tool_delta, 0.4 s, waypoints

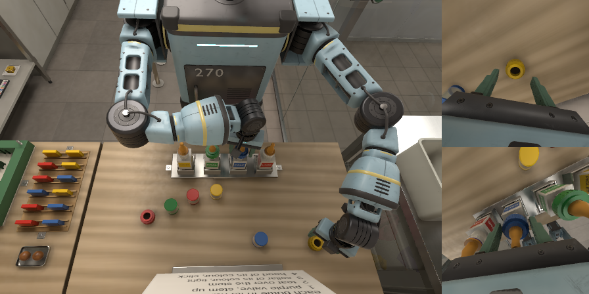R 102 720 379, 0 100 -1, -98 0 19, 58. L 363 801 97, 0 100 0, 78 -1 -63, 68. Base. Camera 863, 4 88 48, 100 -4 0

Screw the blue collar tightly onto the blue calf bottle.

R500500500501500403500 L500500500
